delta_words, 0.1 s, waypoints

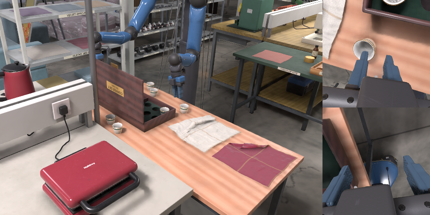R -393 765 1880, 0 100 0, -66 0 75, 94. L 131 821 1661, 14 98 -15, -69 20 69, 30. Base. Camera 927, 2 48 88, 100 -3 0

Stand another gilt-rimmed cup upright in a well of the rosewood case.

R left 1 L right 13 down 4 away 8 tipaway 0 B500500500
